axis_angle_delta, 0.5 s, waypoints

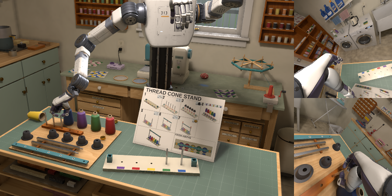R 257 -626 94, 0 -6 -100, 0 -100 6, 5, tips 18 32 107, 18 62 108, 6 43 74, -10 41 66, -21 39 60. L 557 -96 635, 0 0 -100, -100 0 0, 96, tips 15 12 123, 21 -106 124, 4 -106 125, -13 -107 122, -28 -104 102. Base. Camera 1739 -423 840, -90 16 -40, 17 99 2

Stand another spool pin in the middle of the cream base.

right position: 0.0 0.0 -1.3; rotation: -0.26 -0.96 -0.13 0.1; gripper: 0.0; thumb: 0.0 0.5 0.0; index: 0.1 -0.9 0.0; middle: 0.0 0.1 0.0; ring: 0.0 0.0 0.0; little: 0.0 0.0 0.0
left position: 0.0 0.0 0.0
base: 0.0 0.0 0.0
